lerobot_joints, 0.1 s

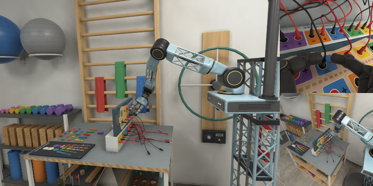R joints 1 62 -45 102 -82 -69 -5, 747 -264 978, 48 37 -79, -2 91 42, 16, tips 0 -21 158, 30 120 161, 0 19 160, -30 125 157. Torso joints 664. Camera 542 1211 1394, 10 -98 -15, -99 -10 -4
{"j1.pos": 1.1, "j2.pos": 62.2, "j3.pos": -45.1, "j4.pos": 102.0, "j5.pos": -82.1, "j6.pos": -68.7, "j7.pos": -4.5, "grip.pos": 11, "thumb_x.pos": 0.0, "thumb_y.pos": -20.6, "thumb_z.pos": 157.8, "index_x.pos": 30.3, "index_y.pos": 119.6, "index_z.pos": 161.5, "middle_x.pos": 0.0, "middle_y.pos": 18.9, "middle_z.pos": 160.1, "ring_x.pos": -30.3, "ring_y.pos": 124.5, "ring_z.pos": 157.0, "t1.pos": 663.9}

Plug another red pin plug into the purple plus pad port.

{"j1.pos": 1.1, "j2.pos": 60.0, "j3.pos": -46.5, "j4.pos": 104.8, "j5.pos": -86.1, "j6.pos": -71.3, "j7.pos": -9.6, "grip.pos": 10, "thumb_x.pos": 0.0, "thumb_y.pos": -20.8, "thumb_z.pos": 157.9, "index_x.pos": 30.3, "index_y.pos": 123.2, "index_z.pos": 157.9, "middle_x.pos": 0.0, "middle_y.pos": 18.3, "middle_z.pos": 160.1, "ring_x.pos": -30.3, "ring_y.pos": 124.7, "ring_z.pos": 156.9, "t1.pos": 663.9}
